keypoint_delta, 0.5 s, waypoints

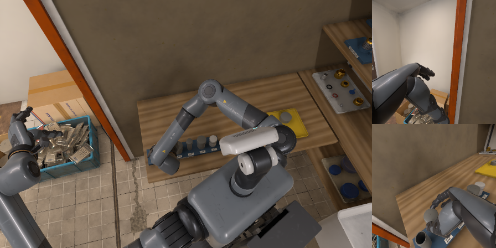R -138 1075 523, -59 71 39, 65 13 75, 18, tips 16 23 123, 26 69 124, 6 45 64, -14 42 57. L -463 637 386, 13 67 73, 81 36 -47, 96, tips 17 13 122, 29 -106 123, 6 -107 125, -18 -107 121. Camera 1208, -2 86 51, 100 2 0

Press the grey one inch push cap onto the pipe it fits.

R452520484510502511490498489t508542482i497462482m500500500r500499501 L500500500
